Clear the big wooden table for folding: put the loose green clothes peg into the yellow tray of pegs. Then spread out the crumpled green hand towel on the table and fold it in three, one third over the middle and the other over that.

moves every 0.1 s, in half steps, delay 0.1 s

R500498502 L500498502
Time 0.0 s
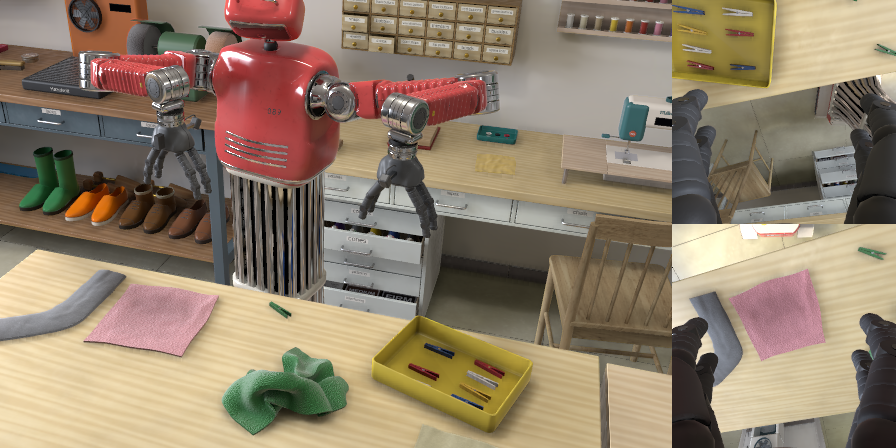C529 R412691634500600500586500450126t518426647i518574647m482574647r482426647e358644694 L536690594500600500413500550126t518574647i518426647m482426647r482574647e584642660

R502502502e498516498 L500502502
R502514502e499544492 L502514502e500518498
R500528500e499570488 L502528500e500536498
R500542500e499584488 L500542500e500546498
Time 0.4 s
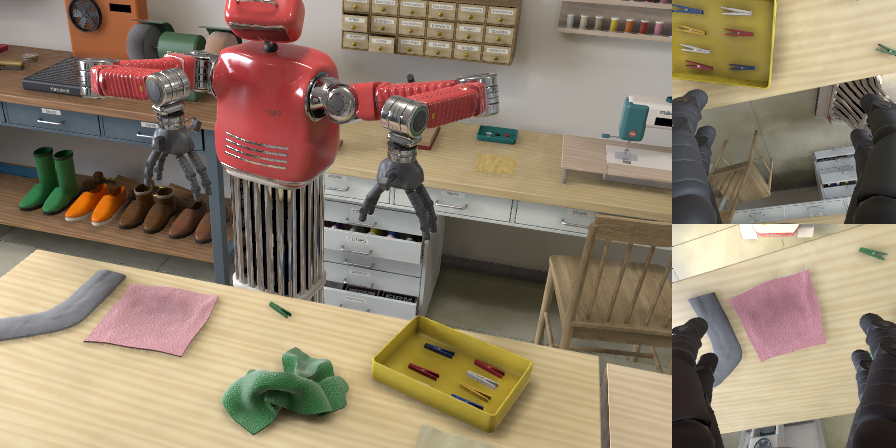C529 R412693635500600500587500450126t518426647i518574647m482574647r482426647e358648694 L536693594500600500413500550126t518574647i518426647m482426647r482574647e584644660

R500550500e499586488 L500550500e500552498
R502552502e501582488 L500552502e500554498
R502548502e501574490 L502546502e500550498
R500542500e501566492 L502540502e500546498
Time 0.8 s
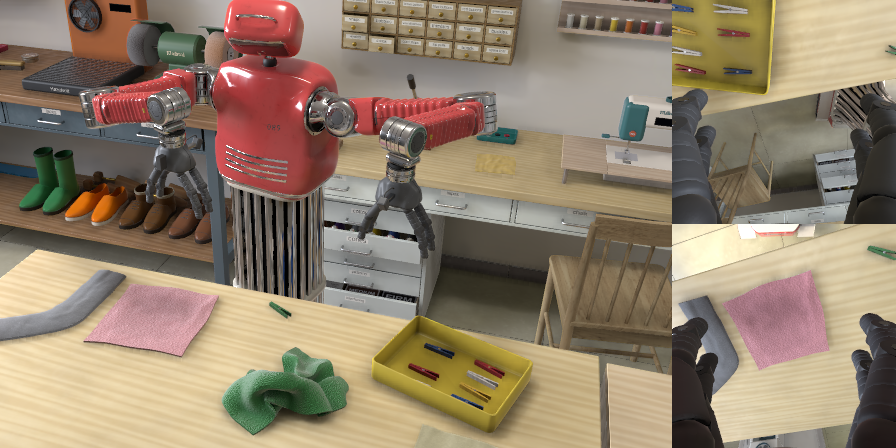C529 R412705634500600500586500450126t518426647i518574647m482574647r482426647e357666691 L536704594500600500413500550126t518574647i518426647m482426647r482574647e585655659

R500534500e501554492 L500534500e498538498
R502538502e501560492 L500538502e498540498
R502538502e501560492 L500538502e500540500
R500536502e501558492 L502536502e500540500
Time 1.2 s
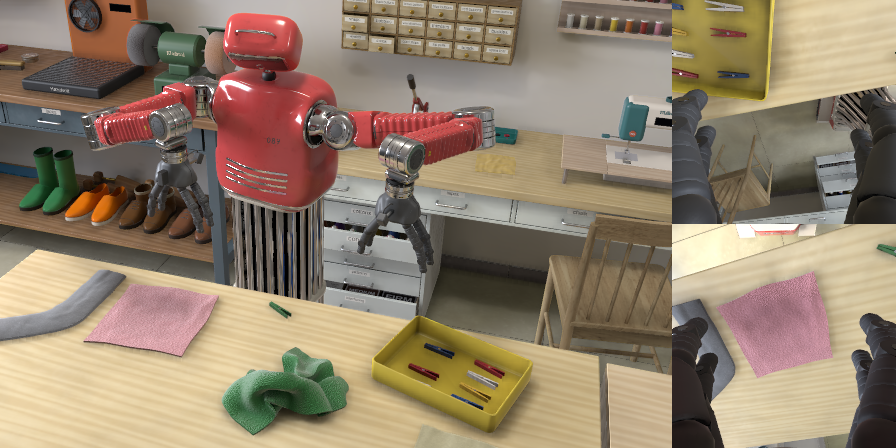C529 R412714634500600500587500450126t518426647i518574647m482574647r482426647e358680689 L536713594500600500413500550126t518574647i518426647m482426647r482574647e585664659

R500534502e503558490 L502532502e500536500
R502526502e505554491 L502528502e498532500
R502514502e505544491 L500516502e498526500
Re505522493
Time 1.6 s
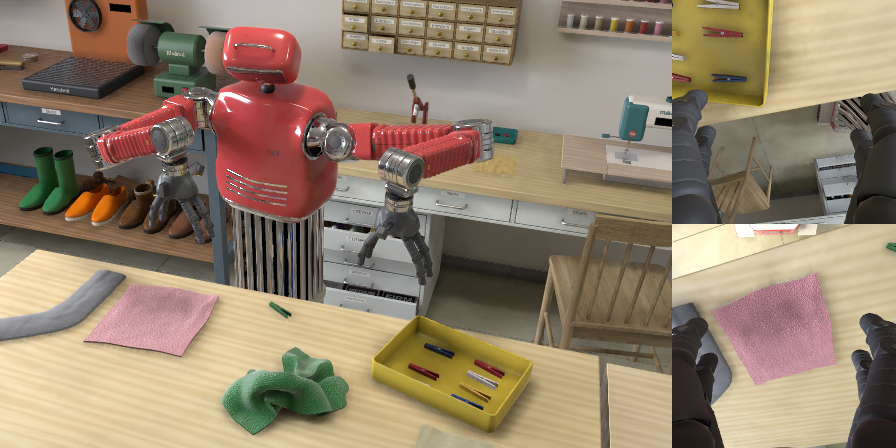C529 R412721634500600500587500450126t518426647i518574647m482574647r482426647e358692688 L536720594500600500413500550126t518574647i518426647m482426647r482574647e585672659

hold
L502496502
hold
hold
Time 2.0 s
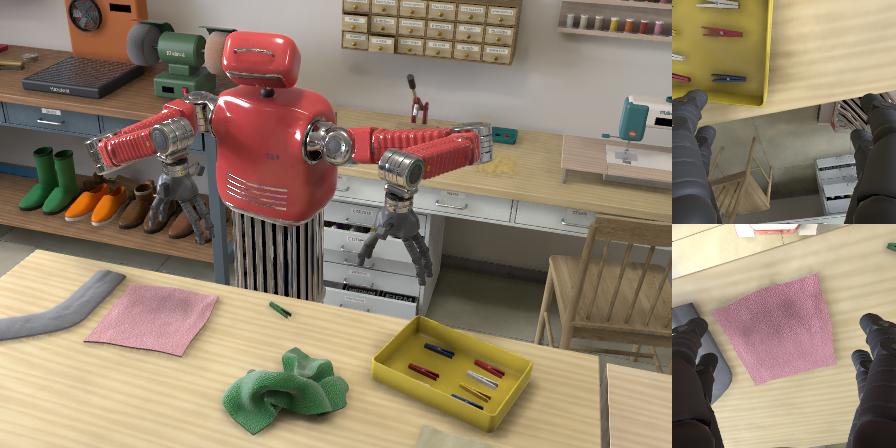C529 R412721634500600500587500450126t518426647i518574647m482574647r482426647e359695687 L536720594500600500413500550126t518574647i518426647m482426647r482574647e584674659

L492502503500506500500t500497500i500503500m500503500r500497500
L483504508500514500500t500493500i500507500m500507500r500493500
L474506513500522500500t500491500i500509500m500509500r500491500
L466508516500528500500t500490500i500510500m500510500r500490500
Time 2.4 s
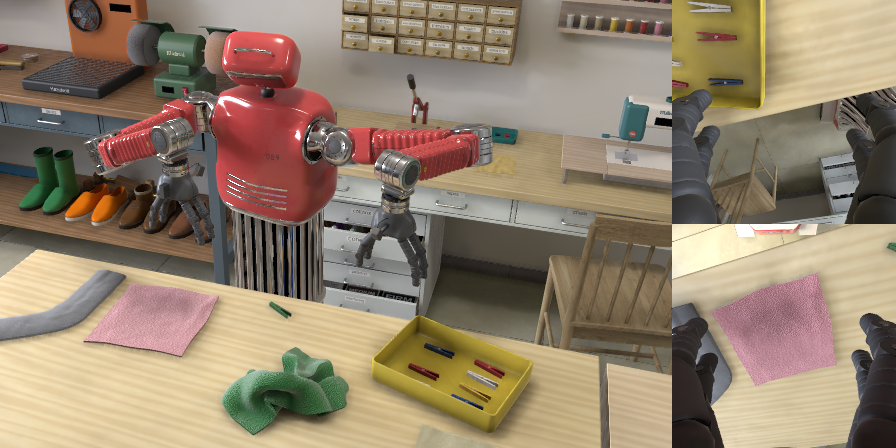C529 R412721634500600500587500450126t518426647i518574647m482574647r482426647e359695687 L534721595500600500417500556121t518569647i518432647m482432647r482568647e584674659

L460512518500534500500t500491500i500510500m500510500r500490500
L458512517500536500500t500493500i500510500m500510500r500490500
L458512519500536502500t500495500i500511500m500511500r500489500
L455512521500536502500t500495500i500511500m500511500r500489500
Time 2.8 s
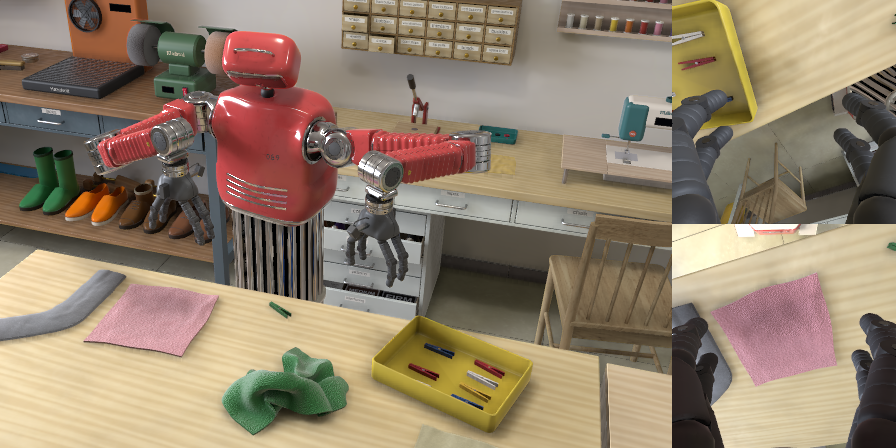C529 R412721634500600500587500450126t518426647i518574647m482574647r482426647e359695687 L525724599501600500434500575097t518557647i518444647m482444647r482556647e583677656

L456512519500536500500t500494500i500511500m500511500r500489500
L456512519500538500500t500493500i500511500m500511500r500489500
L456510519500536502500t500492500i500511500m500511500r500489500
L456510519500536502500t500491500i500512500m500512500r500488500
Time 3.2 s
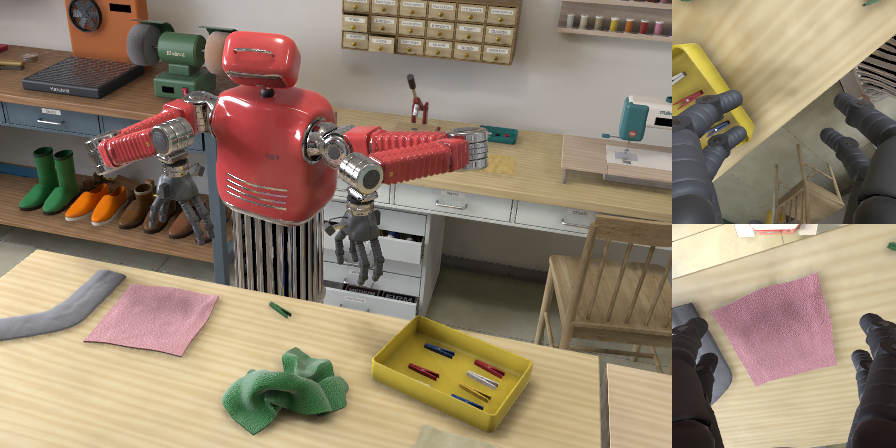C529 R412721634500600500587500450126t518426647i518574647m482574647r482426647e359695687 L515727603501600500457500590076t518549647i518458647m482458647r482542647e581674653

L458512517500536500500t500491500i500512500m500512500r500488500
L456512519500536500500t500492500i500512500m500512500r500488500
L456512519500536502500t500491500i500507500m500507500r500493500
L458510519500536502500t500490500i500505500m500505500r500495500
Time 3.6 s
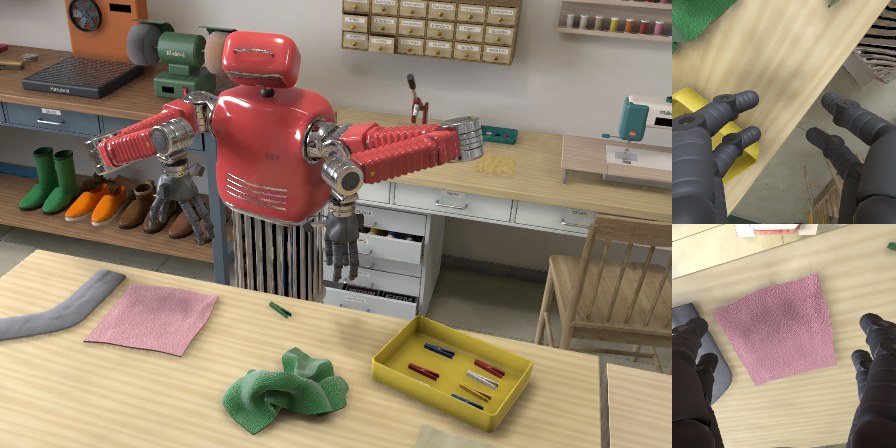C529 R412721634500600500587500450126t518426647i518574647m482574647r482426647e359695687 L506730607501600500482500598050t518538647i518472647m482472647r482528647e576667650

L458510519500536502500t500490500i500504500m500504500r500496500
L456512519500536502500
L456512519502536500500t500494500
L458512519502536500500t500497499i500504499m500504499r500496499
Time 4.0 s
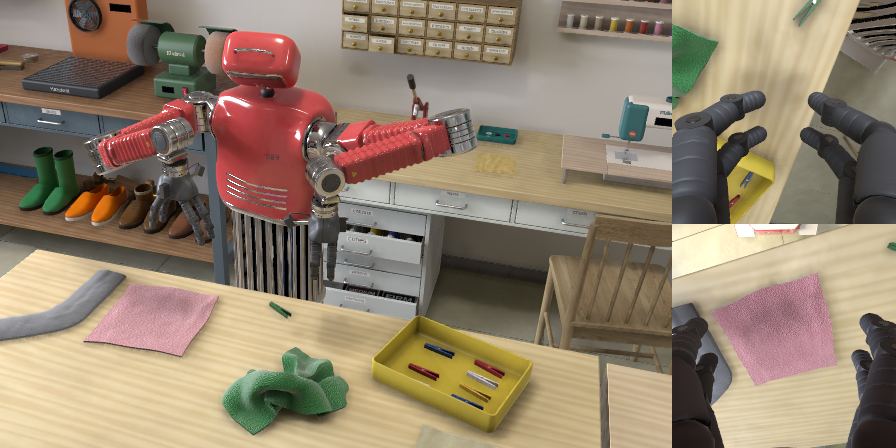C529 R412721634500600500587500450126t518426647i518574647m482574647r482426647e359695687 L496733611500600500510500600035t518527647i518476647m482476647r482524647e570661647

L458512519500538502500t500492497i500512496m500512496r500488496
L458510517500536502500t500498500i500499500m500499500r500501500
L460512518500536502500i500496501m500496501r500504501
L460514518500536500500
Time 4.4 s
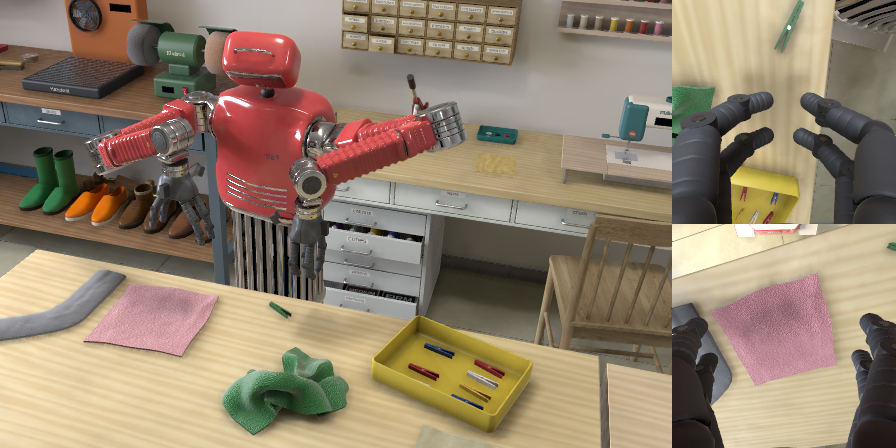C529 R412721634500600500587500450126t518426647i518574647m482574647r482426647e359695687 L486737615500600500540500592027t518523646i518479646m482479646r482521646e561656641

L464516518500536500500
L466518516500536502500
L470522515500536502500
L472528513500534502500
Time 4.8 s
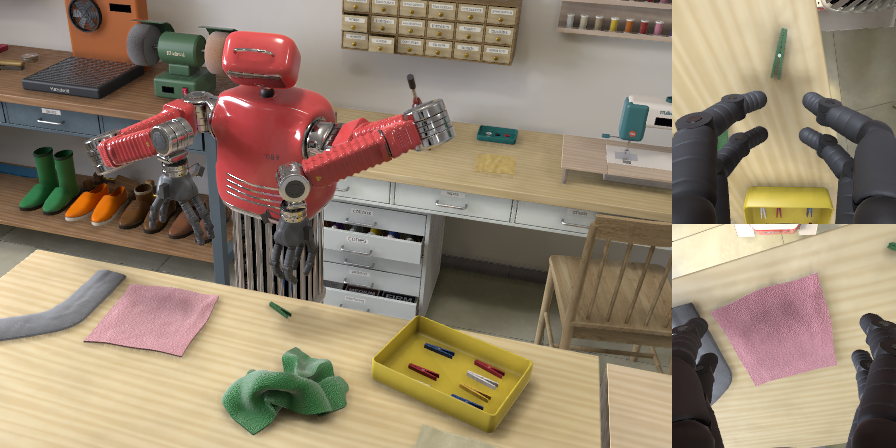C529 R412721634500600500587500450126t518426647i518574647m482574647r482426647e359695687 L479740618500600500560500580030t518523647i518477646m482477646r482523646e555654638

L470544513500524500500
L470558513500512500500
L479562510500506502500
L491556505
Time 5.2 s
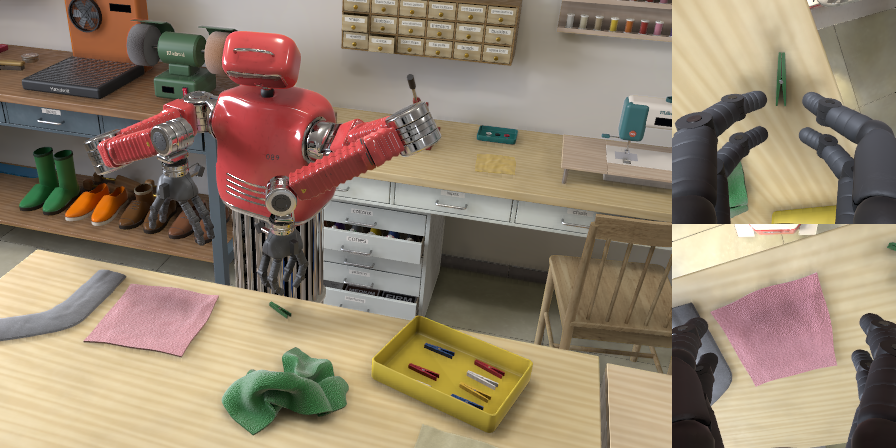C529 R412721634500600500587500450126t518426647i518574647m482574647r482426647e359695687 L473751621501600500572499569030t518523647i518477647m482477647r482523647e546654632

L500548504
R502496502 L500536502
L500518502
hold
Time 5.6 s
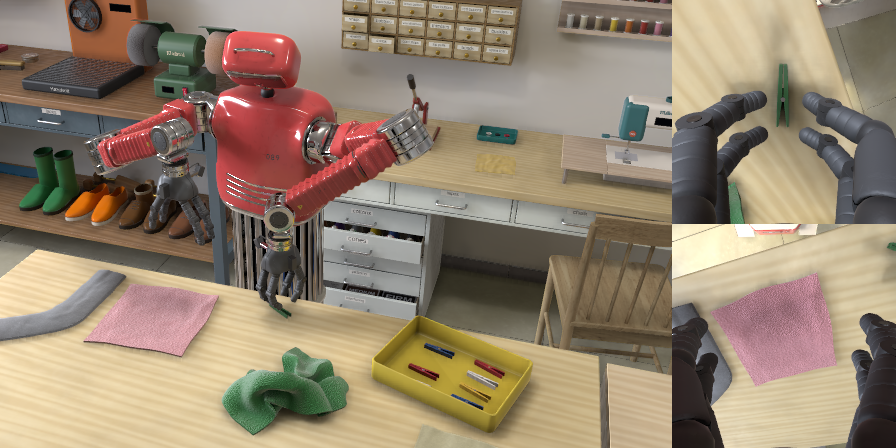C529 R412721634500600500587500450126t518426647i518574647m482574647r482426647e359695687 L472761621500600500572500569030t518523647i518477647m482477647r482523647e541657628

L502498502
hold
hold
hold
L502494502
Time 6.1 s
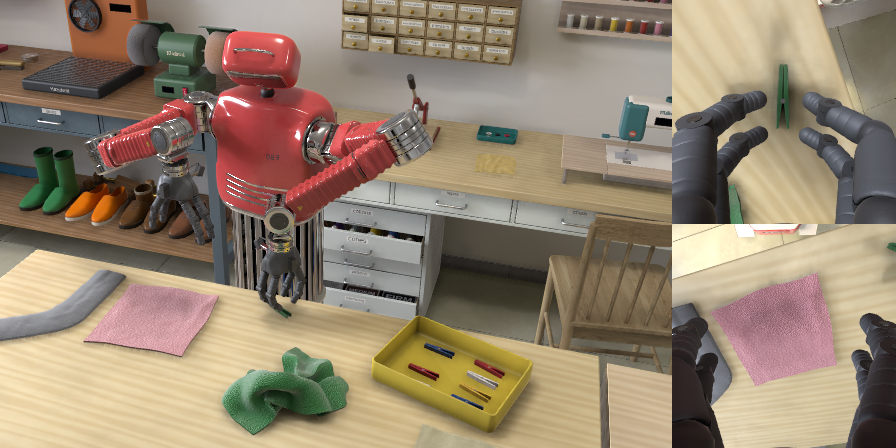C529 R412721634500600500587500450126t518426647i518574647m482574647r482426647e359695687 L472762621500600500572500569030t518523647i518477647m482477647r482523647e541657628

hold
hold
hold
L502500500
L502504498
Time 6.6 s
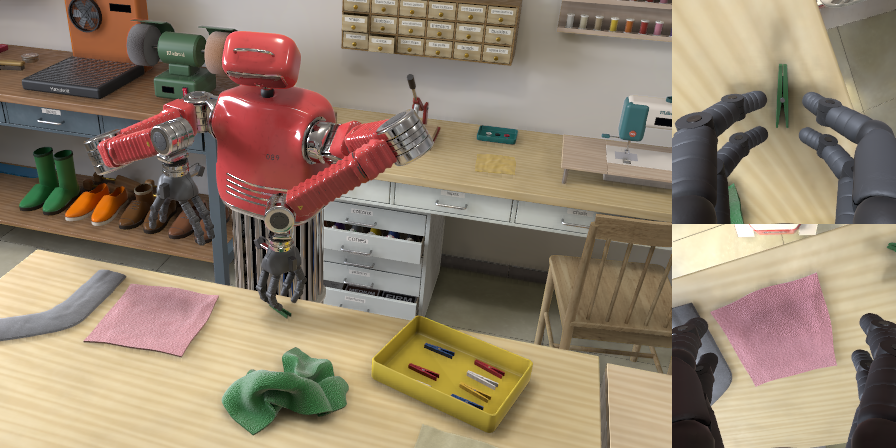C529 R412721634500600500587500450126t518426647i518574647m482574647r482426647e359695687 L472761621500600500572500569030t518523647i518477647m482477647r482523647e541657628

L500508498
L500508496
L502508496498498498500
L502508500
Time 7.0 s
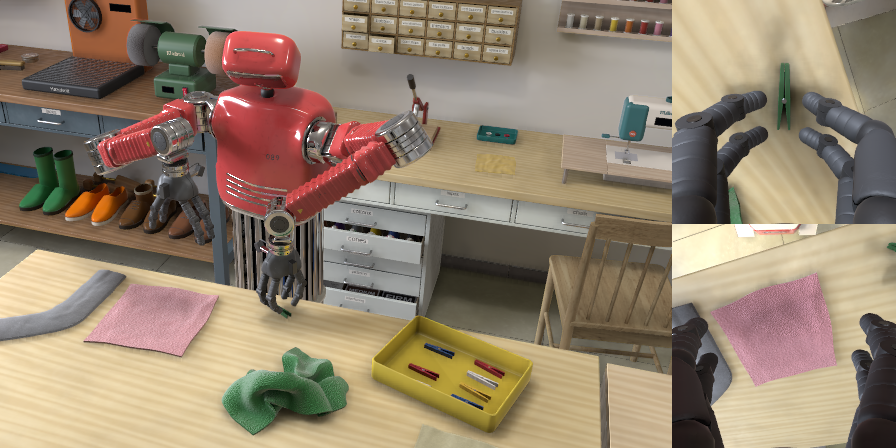C529 R412721634500600500587500450126t518426647i518574647m482574647r482426647e359695687 L472763620500600500572500569030t518523647i518477647m482477647r482523647e540658627

L500508502
L500508502
L500508502
L502510502
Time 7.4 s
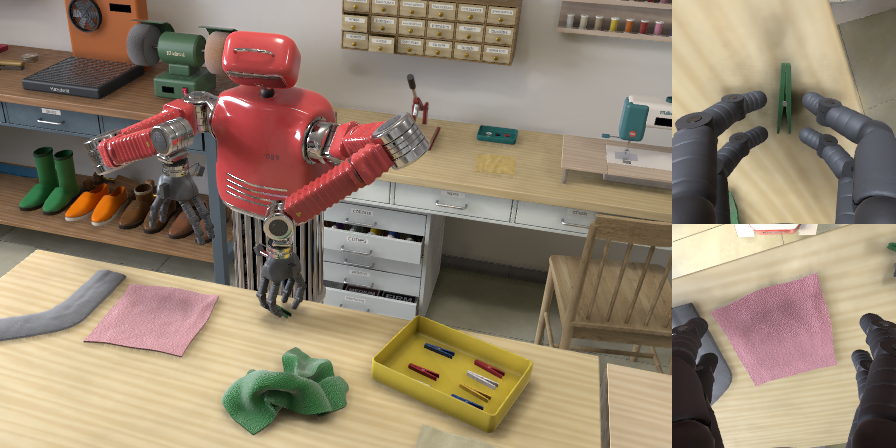C529 R412721634500600500587500450126t518426647i518574647m482574647r482426647e359695687 L472766620501600500572500570030t518523647i518477647m482477647r482523647e539659626

L502510500
L500508500
L500508502
L502508502
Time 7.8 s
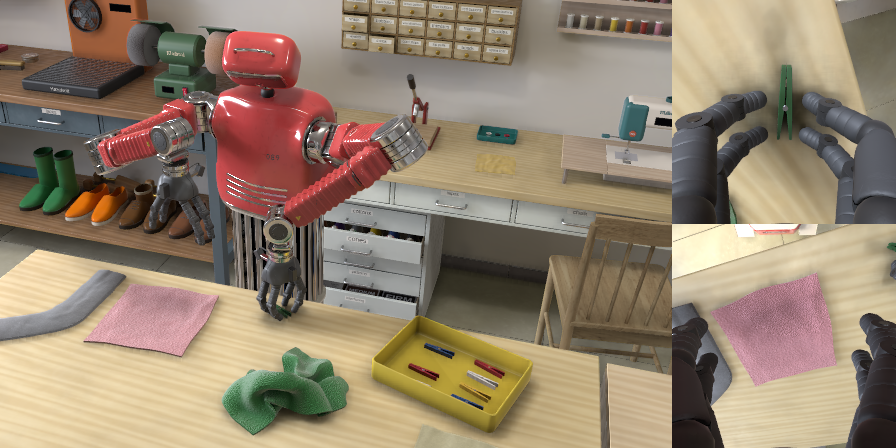C529 R412721634500600500587500450126t518426647i518574647m482574647r482426647e359695687 L472768620501600500572500570030t518523647i518477646m482477646r482523646e537660626

L502498502
hold
hold
hold
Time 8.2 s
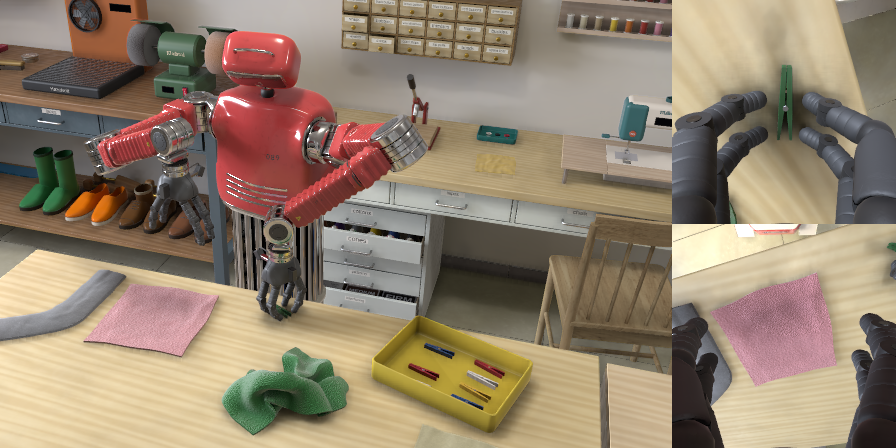C529 R412721634500600500587500450126t518426647i518574647m482574647r482426647e359695687 L472768620500600500572500570030t518523647i518477646m482477646r482523647e537660625

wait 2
Lt500497500i500502500m500502500r500498500
Lt500495500i500505500m500505500r500495500
Lt500495500
Lt500495500i500505500m500505500r500495500
Lt500495500i500505500m500505500r500495500
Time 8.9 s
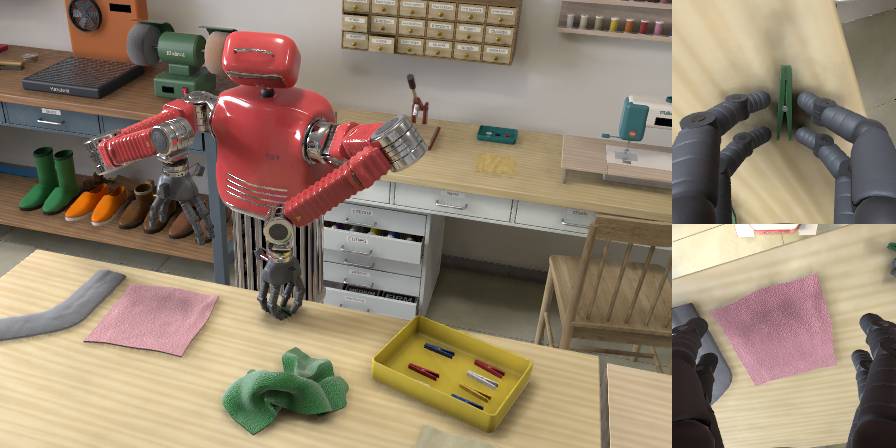C529 R412721634500600500587500450126t518426647i518574647m482574647r482426647e359695687 L472768620500600500572500570021t518518647i518481646m482481647r482519647e537660625

Lt500495500m500505500r500495500
Lt500495500i500505500m500505500r500495500
Lt500495500i500505500m500505500r500495500
Lt500495500i500505500m500501500r500499500
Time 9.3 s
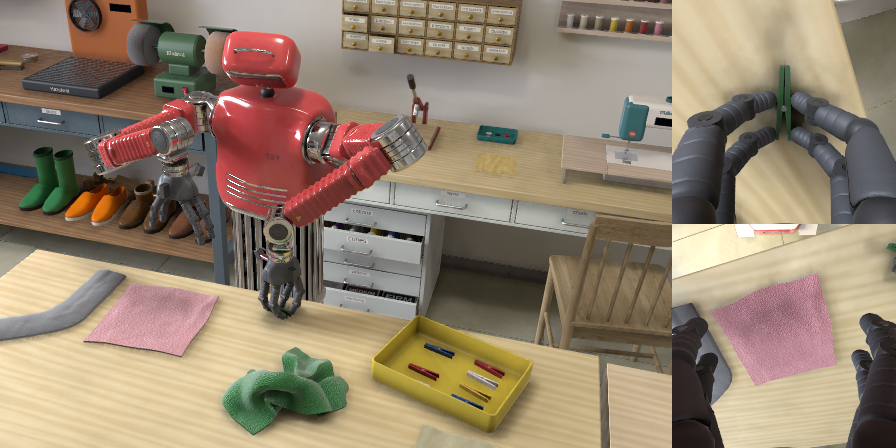C529 R412721634500600500587500450126t518426647i518574647m482574647r482426647e359695687 L472768620501600500572500570010t518512647i518486647m482486647r482514647e537660625

Lt500498499i500502499m500503499r500497499
Lt500495498i500507497m500508497r500492497
Lt500492496i500512495m500513495r500487495
Lt500491496i500513495m500515494r500485494
Lm500514494r500486494
Li500512495
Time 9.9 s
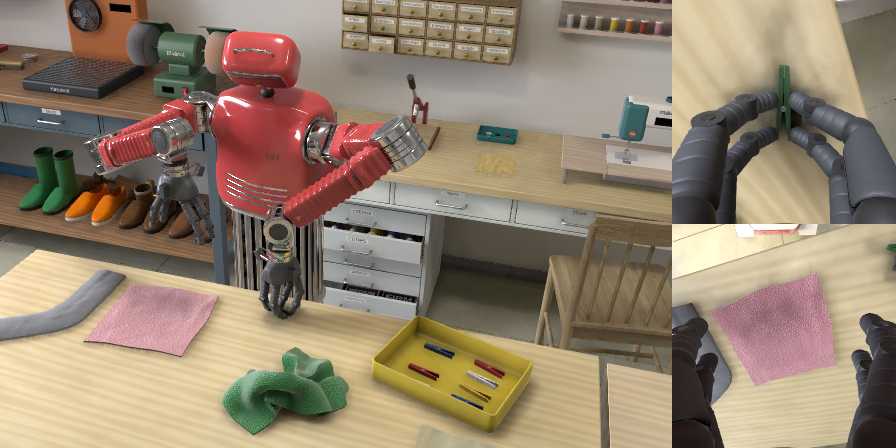C529 R412721634500600500587500450126t518426647i518574647m482574647r482426647e359695687 L472768620501600500572500570006t518511646i518488646m482487647r482512647e537660625

hold
hold
L500482502
L500466502
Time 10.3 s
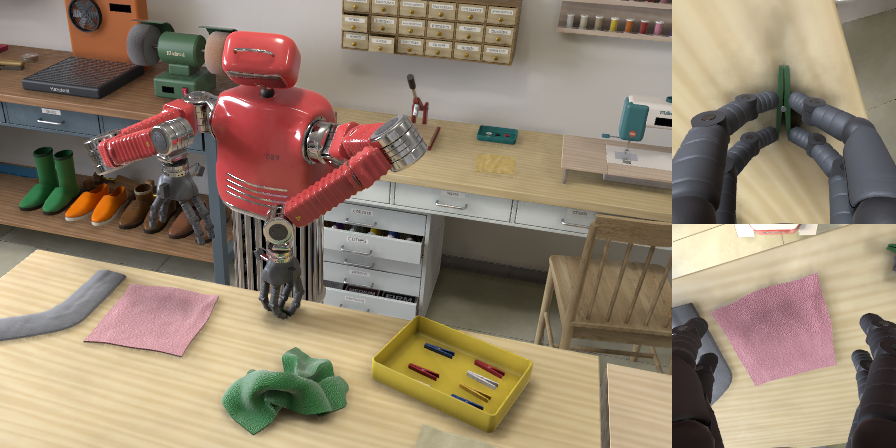C529 R412721634500600500587500450126t518426647i518574647m482574647r482426647e359695687 L472767620501600500572500570006t518511646i518488646m482487646r482512646e538659626

L502450502500498500500
L502438500500496500500
L506422497500496500500
L515410494500494500500
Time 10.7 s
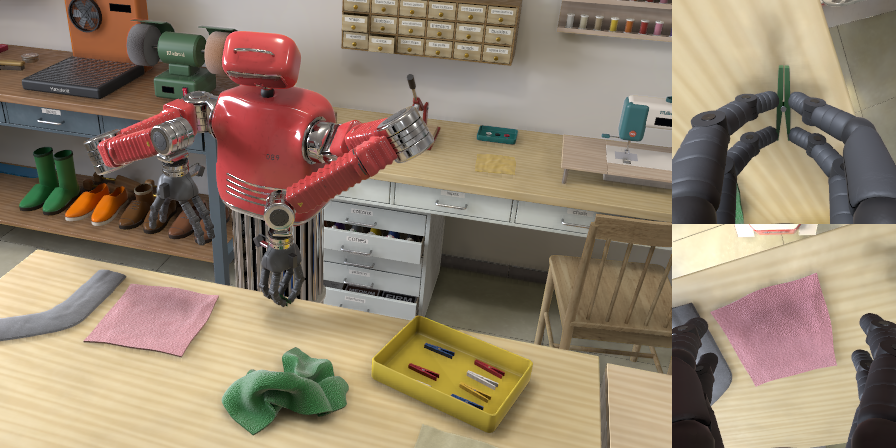C529 R412721634500600500587500450126t518426647i518574647m482574647r482426647e359695687 L473755620500600500570500571006t518511646i518488646m482487646r482512646e543655630

L536414484500494500500
L558430472500494500500
L575456462500494500500
L586478456500494500500
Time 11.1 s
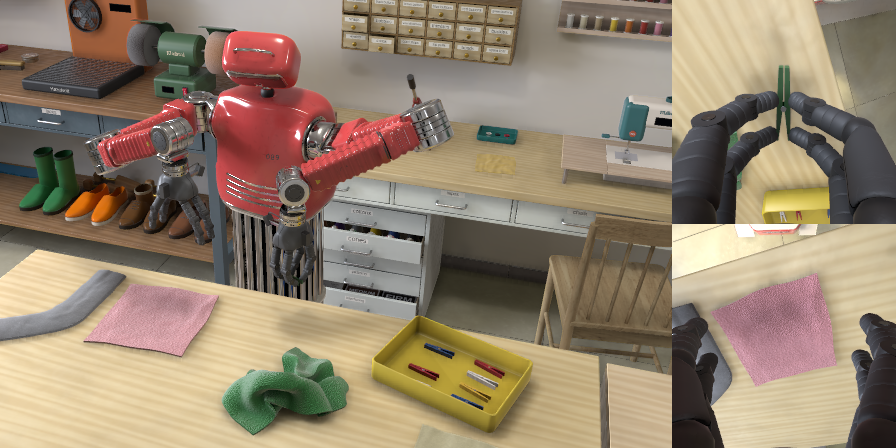C529 R412721634500600500587500450126t518426647i518574647m482574647r482426647e359695687 L483740614500600500567500574006t518511646i518488646m482487646r482512646e558656639

L590492454500494498500e573560529
L588496454500496498500
L590498452500496498500
L592498452498494498500
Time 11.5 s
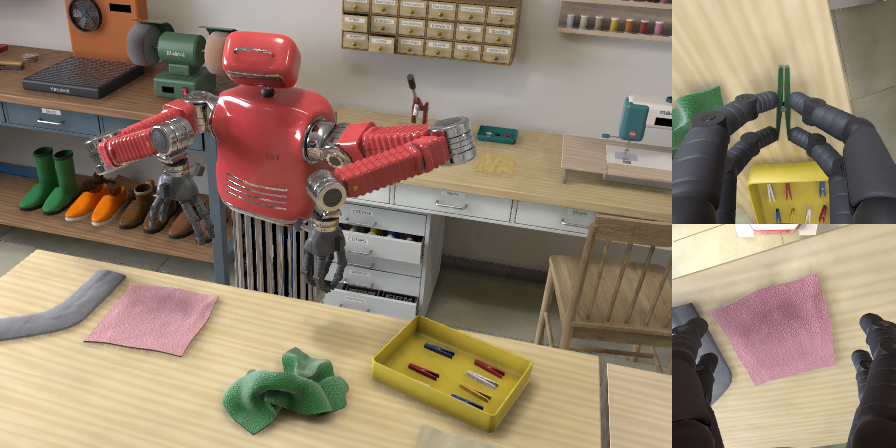C529 R412721634500600500587500450126t518426647i518574647m482574647r482426647e359695687 L500739605499600500564500577006t518511646i518488646m482487646r482512646e570666644

L592500454498494498500
L590500454500496498500
L590498452500496498500
L590498454498494498500
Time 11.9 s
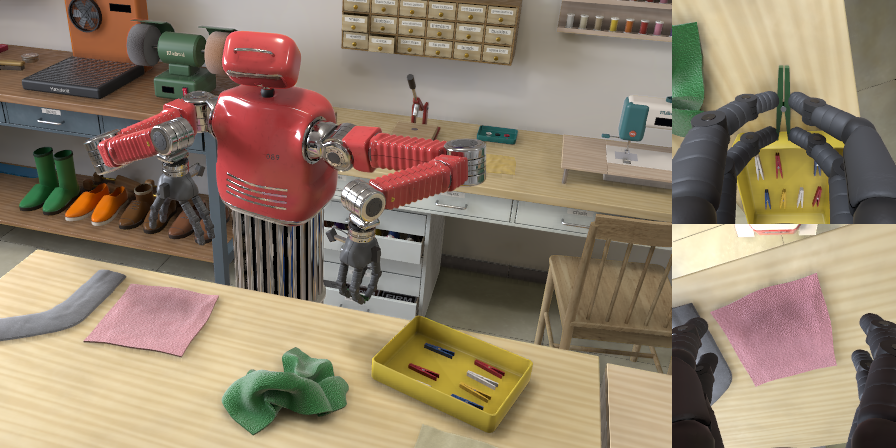C529 R412721634500600500587500450126t518426647i518574647m482574647r482426647e359695687 L519739595499600501562500579006t518511646i518488646m482487646r482512646e580681649

L592498454498494498500
L592498454498494498500
L594498450498494498500
L590502452498494496500
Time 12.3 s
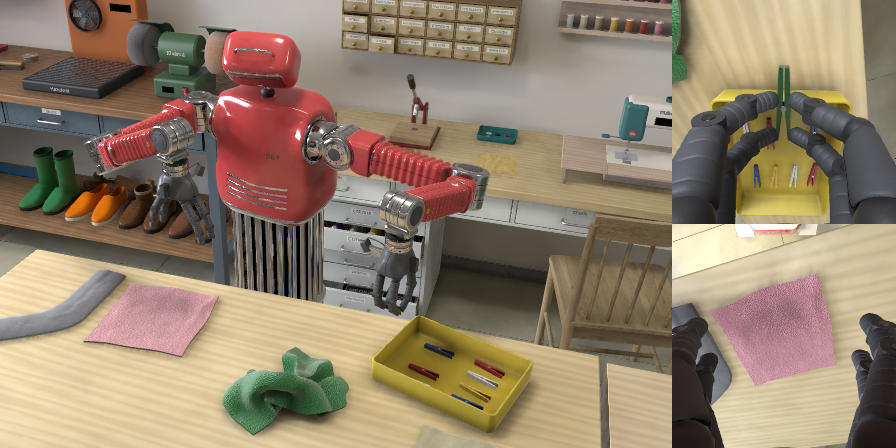C529 R412721634500600500587500450126t518426647i518574647m482574647r482426647e359695687 L540739583498600500558501581006t518511646i518488646m482487646r482512646e582700651

L590512454498494496500
L583528457498494498500
L564556469e502494498
L540576481e502500502
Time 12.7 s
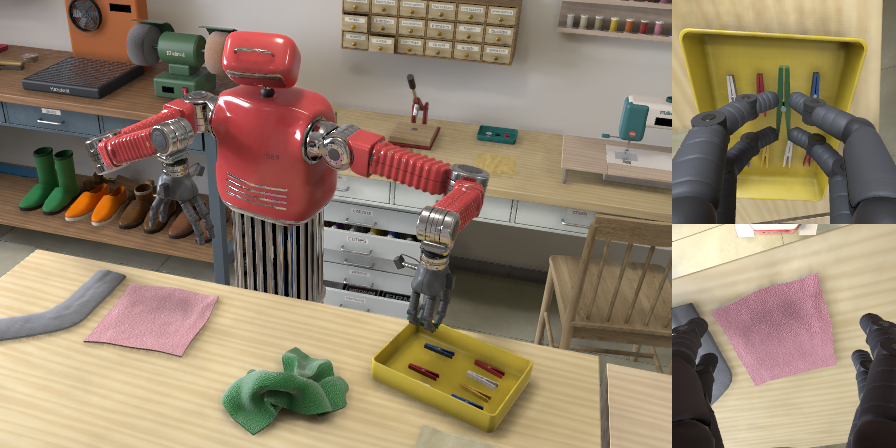C529 R412721634500600500587500450126t518426647i518574647m482574647r482426647e359695687 L557746574499600500555500584006t518511646i518488646m482487646r482512646e583698651

L521580490e500512500
L506568497e500514500
L500552500e498510498
L500538502e498516498
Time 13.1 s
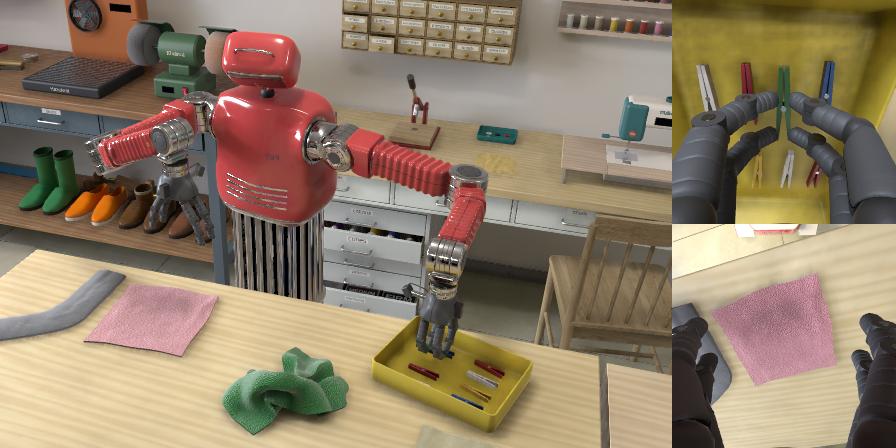C529 R412721634500600500587500450126t518426647i518574647m482574647r482426647e359695687 L560761573500600500555500584006t518511646i518488646m482487646r482512646e583700651

L500528500e498524500
L500524500500500500500e498526502
L500514500
hold
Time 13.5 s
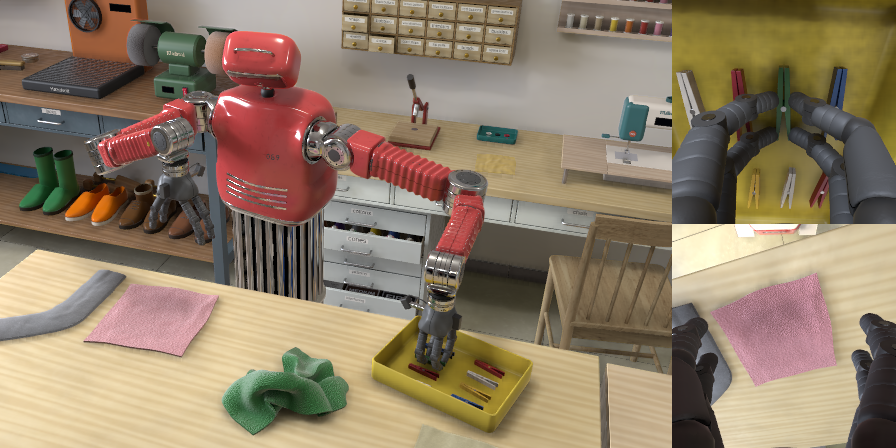C529 R412721634500600500587500450126t518426647i518574647m482574647r482426647e359695687 L560767572500600500555500584006t518511646i518488646m482487646r482512646e582704651

hold
hold
Lt500496498i500507497m500507497r500494497
Lt500501500i500501500m500501500r500500501
Li500499500m500499500r500501500
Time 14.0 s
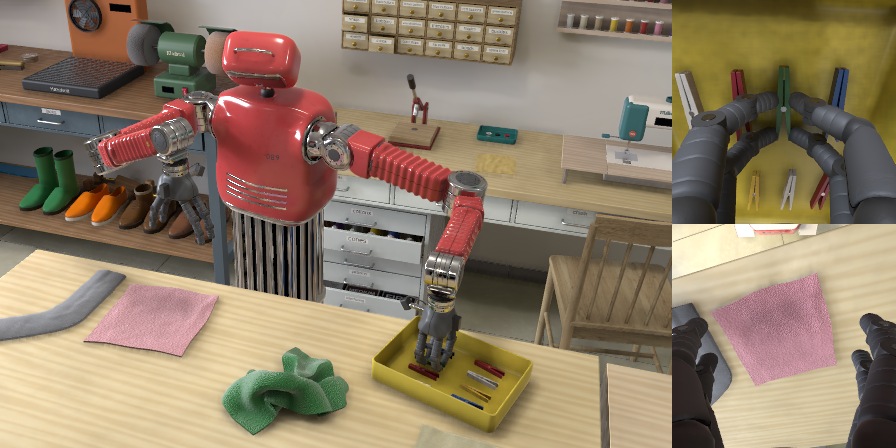C529 R412721634500600500587500450126t518426647i518574647m482574647r482426647e359695687 L559767572500600500555500584007t518511647i518488646m482487646r482513646e582704651

hold
Lt500501500i500499500
Li500499500m500499500r500501500
Lt500505500i500495500m500495500r500505500
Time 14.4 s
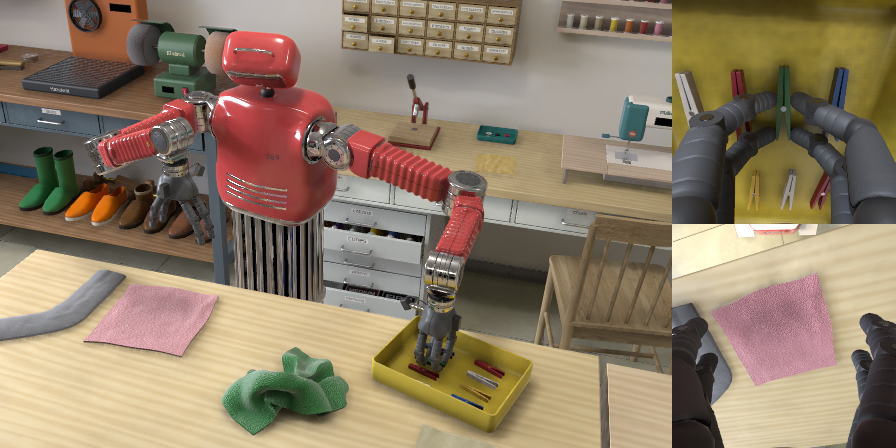C529 R412721634500600500587500450126t518426647i518574647m482574647r482426647e359695687 L559767572500600500555500584010t518513647i518486647m482485647r482514647e582704651

Lt500509500i500492500m500492500r500508500
Lt500509500i500494500m500492500
Lt500506500m500493500r500506500
Lt500501500
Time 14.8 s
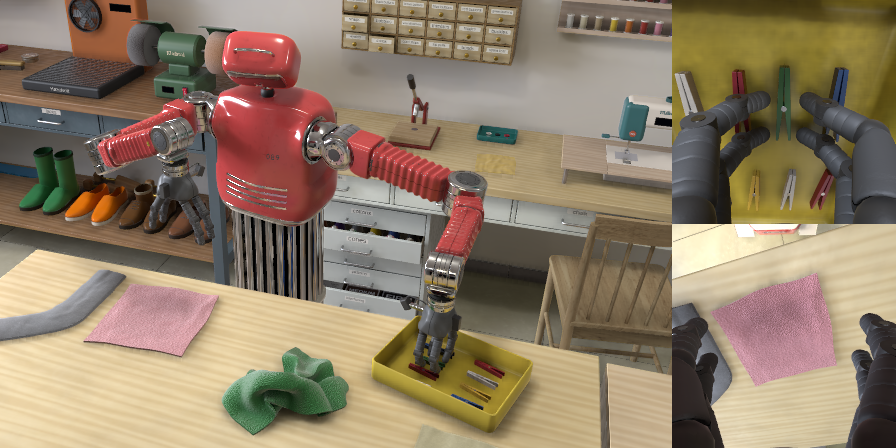C529 R412721634500600500587500450126t518426647i518574647m482574647r482426647e359695687 L559767572500600500555500584026t518522647i518480646m482478646r482521646e582704651

Lt500498500i500501500m500499500r500501500
Lt500498499i500503499m500503499r500497499
Lt500495498i500508498m500509498r500491498
Lt500492497i500513496m500514496r500487496
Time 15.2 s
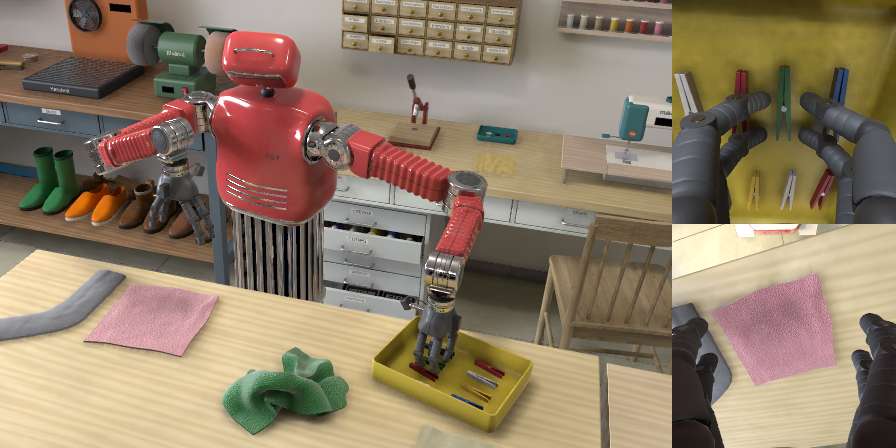C529 R412721634500600500587500450126t518426647i518574647m482574647r482426647e359695687 L559767572500600500555500584023t518520646i518481646m482478646r482521646e582704651

Lt500492498i500511496m500512497r500488497
Lt500503502i500493502m500496502r500505502
Lt500506502i500489503m500493503r500508503
L500488502t500506502i500489503m500492503r500509503e500504500
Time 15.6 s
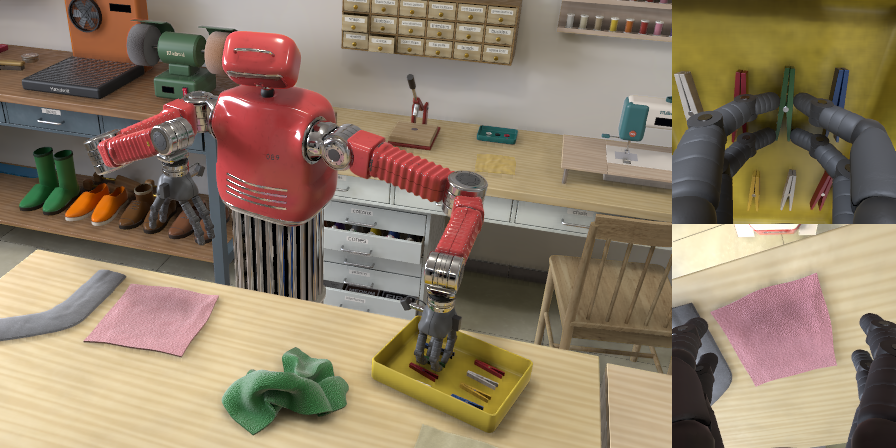C529 R412721634500600500587500450126t518426647i518574647m482574647r482426647e359695687 L559767572500600500555500584015t518517646i518486645m482484645r482516645e582704651

L500470502t500502501i500496501m500497501r500504501e500502500
L502446502r500501500
L502422500i500501500m500501500r500499500
L496408504
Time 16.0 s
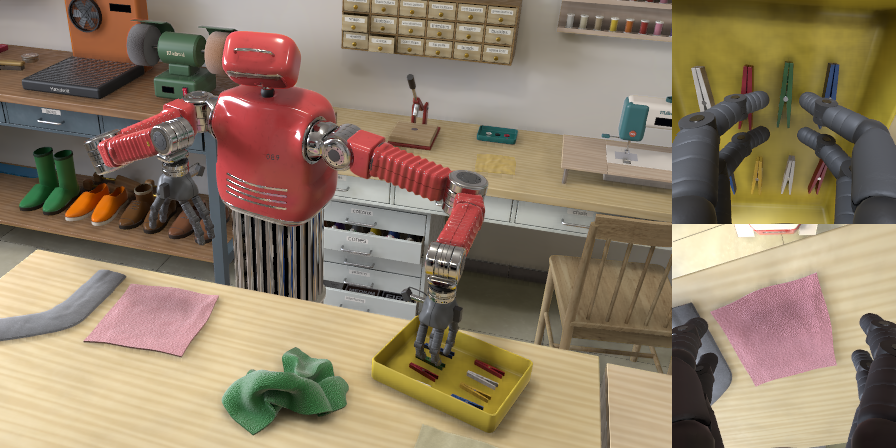C529 R412721634500600500587500450126t518426647i518574647m482574647r482426647e359695687 L560759572500600500555500584025t518520647i518479647m482479647r482521647e582704651

L483400504r500499500
L463412506500492500500e495412493
L441432509500478500500e489414493
L418462513502470500500e480426486
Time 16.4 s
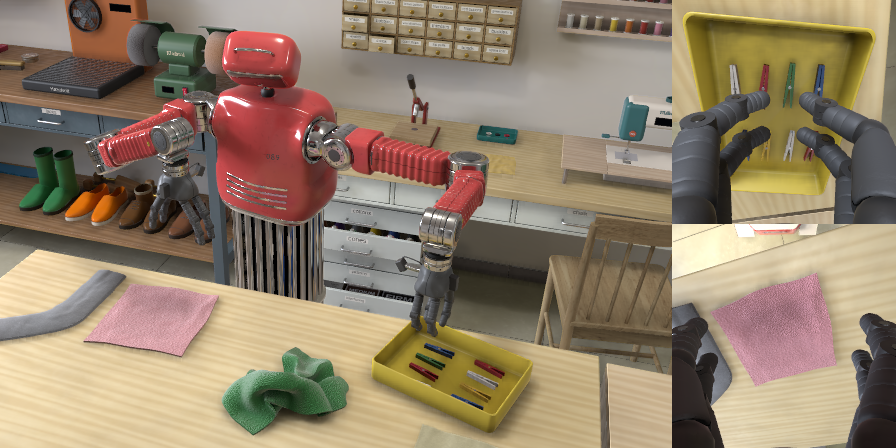C529 R412721634500600500587500450126t518426647i518574647m482574647r482426647e359695687 L552739574500600500549500587024t518520647i518480647m482480647r482520647e581686650

L404482511500466500500e474432483
L398496512500468502500
L396498514500466502500
L394498514500466502500
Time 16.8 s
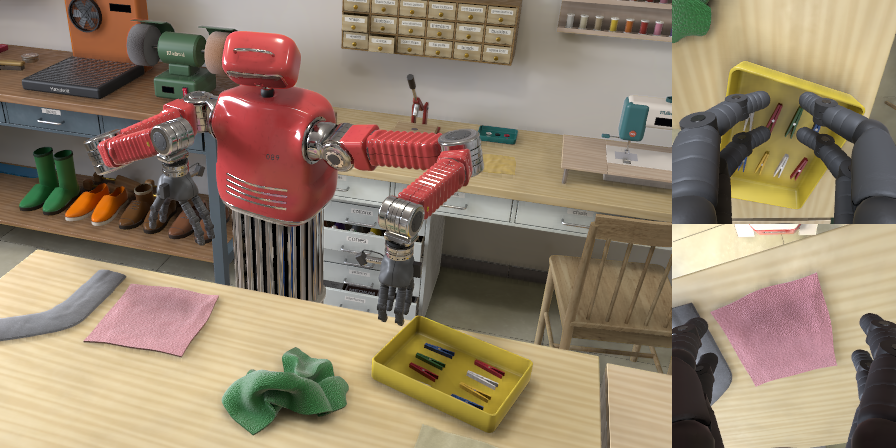C529 R412721634500600500587500450126t518426647i518574647m482574647r482426647e359695687 L533738576501600500529500596024t518520647i518480647m482480647r482520647e576675647

L394498512500466502500
L396500512500468502500
L398498512498468502500
L396500514498466502500
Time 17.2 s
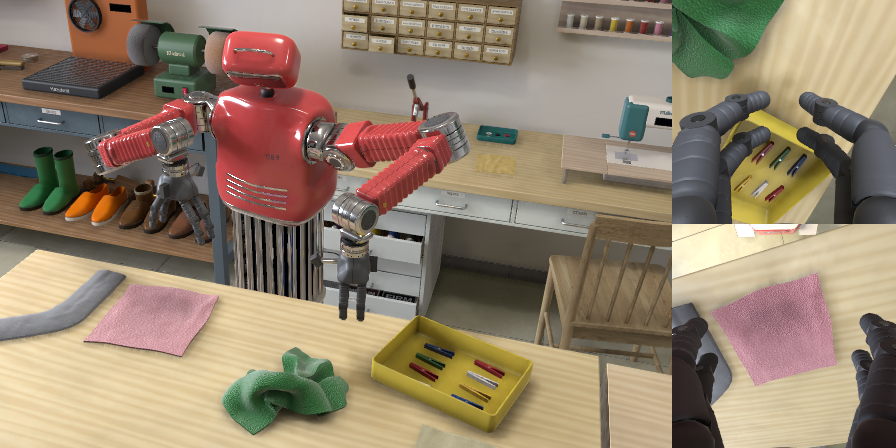C529 R412721634500600500587500450126t518426647i518574647m482574647r482426647e359695687 L510738579501600501505499600024t518520647i518480647m482480647r482520647e565663640

L398502514500466502500
L406514511500468502500
L420530509500472502500
L443544508500480502500
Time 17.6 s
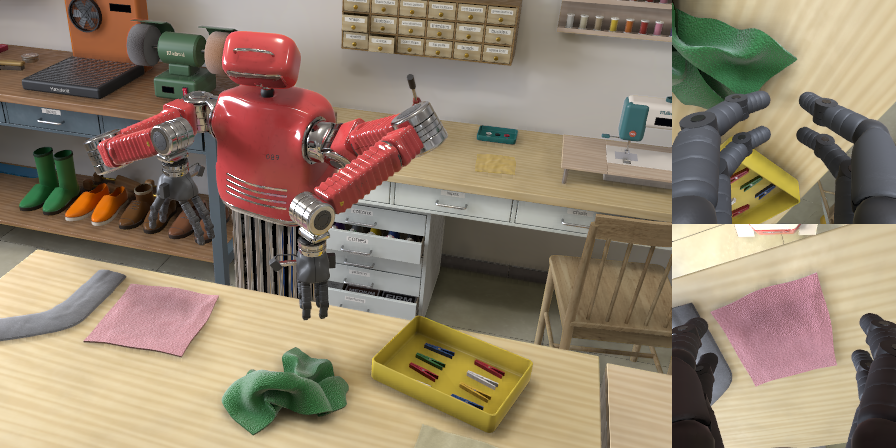C529 R412721634500600500587500450126t518426647i518574647m482574647r482426647e359695687 L489741582501600500481500598024t518520647i518480647m482480647r482520647e549655634

L467550504498490502500
L486548502
L496542502
L500528502
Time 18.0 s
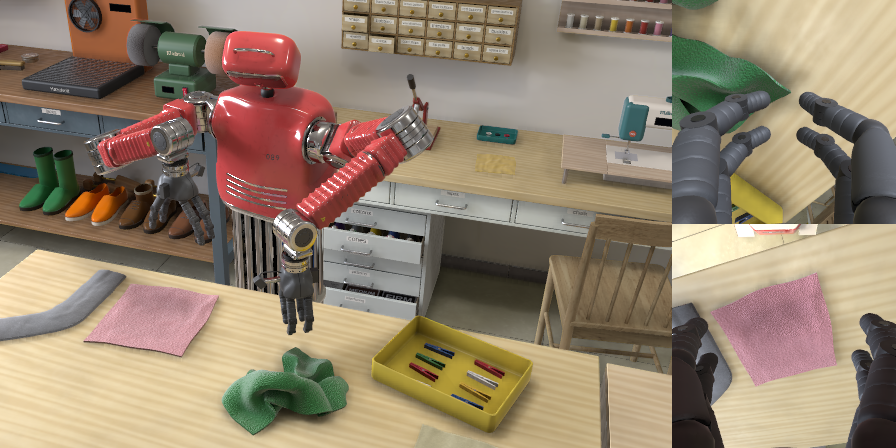C529 R412721634500600500587500450126t518426647i518574647m482574647r482426647e359695687 L482752582500600500474500597024t518520647i518480647m482480647r482520647e541656629

L502510502
hold
hold
hold
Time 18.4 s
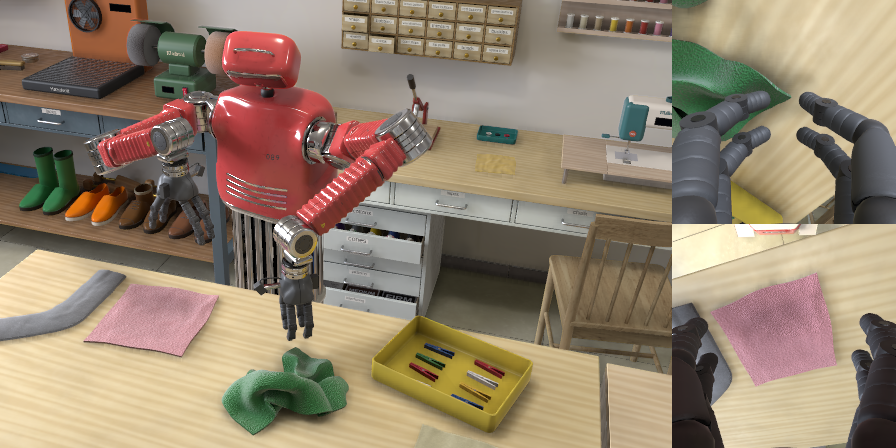C529 R412721634500600500587500450126t518426647i518574647m482574647r482426647e359695687 L482754583500600500474500597024t518520647i518480647m482480647r482520647e540657628

L502498500500494500500t500503500i500497500m500497500r500503500
L502500500498488498500t500506500i500493500m500494500r500506500
L502502502496480498500t500508500i500491500m500492500r500508500
L502502502494474497500i500494500
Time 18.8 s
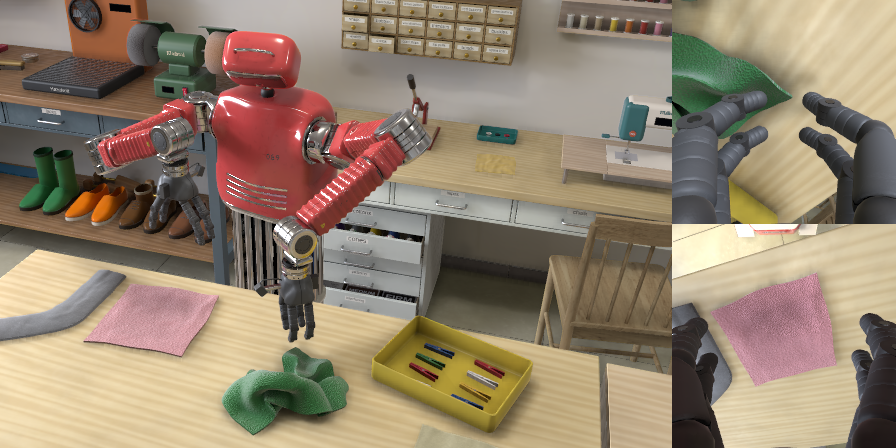C529 R412721634500600500587500450126t518426647i518574647m482574647r482426647e359695687 L483755582501600499468501595033t518525647i518476647m482476647r482524647e540657628

L502502500493470495500
L502504500493468495500e490496499
L502504502492466497500e498506496
L504506502492466497500
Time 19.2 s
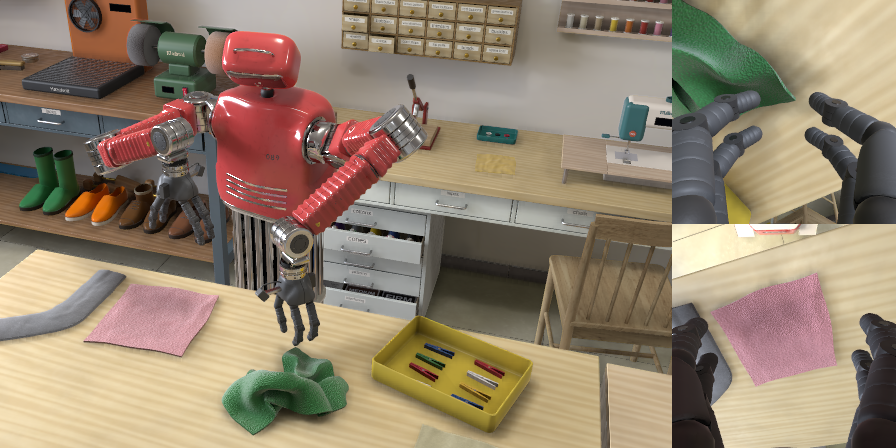C529 R412721634500600500587500450126t518426647i518574647m482574647r482426647e359695687 L483756582505600495447507585041t518529647i518471647m482471647r482529647e537655628

L502504500493468495500e493504495
L500504502494470495500e497512494
L502512500496476498500
L506520499496486498500
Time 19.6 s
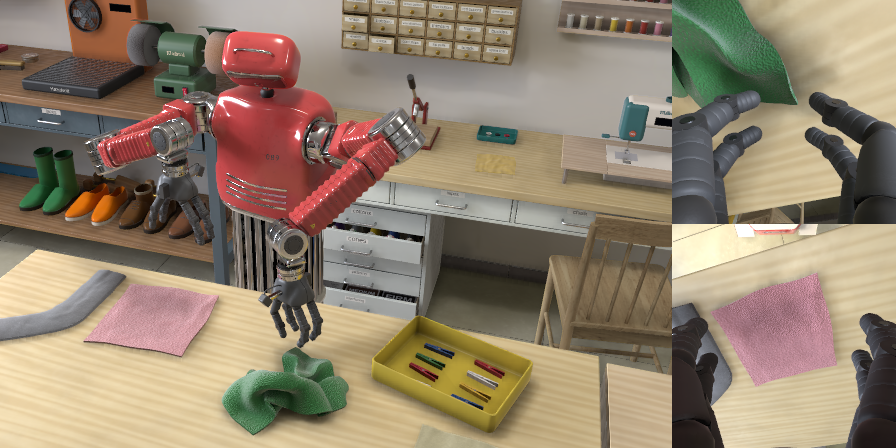C529 R412721634500600500587500450126t518426647i518574647m482574647r482426647e359695687 L483758582509599492429513570041t518529647i518471647m482471647r482529647e536656627

L504526500
L502530500500498500500
L507526495
L511522493
